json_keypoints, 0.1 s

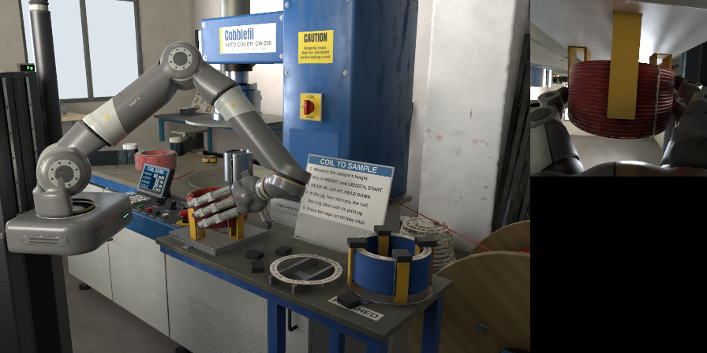R 404 224 101, -74 51 -43, -56 -83 -2, 152, tips 0 -90 170, 30 93 173, 0 95 173, -30 117 161. Base. Camera 712 -1057 496, -14 96 -23, 99 14 -1
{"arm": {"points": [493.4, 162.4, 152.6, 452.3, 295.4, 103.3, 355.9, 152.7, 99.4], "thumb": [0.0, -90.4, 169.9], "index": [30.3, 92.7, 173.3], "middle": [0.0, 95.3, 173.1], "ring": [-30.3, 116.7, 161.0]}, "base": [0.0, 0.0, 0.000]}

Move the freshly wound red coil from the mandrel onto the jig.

{"arm": {"points": [494.7, 161.5, 154.7, 451.8, 292.5, 105.8, 358.2, 153.9, 102.8], "thumb": [0.0, -55.3, 175.5], "index": [30.3, 66.8, 180.2], "middle": [0.0, 66.2, 181.1], "ring": [-30.3, 119.3, 158.8]}}
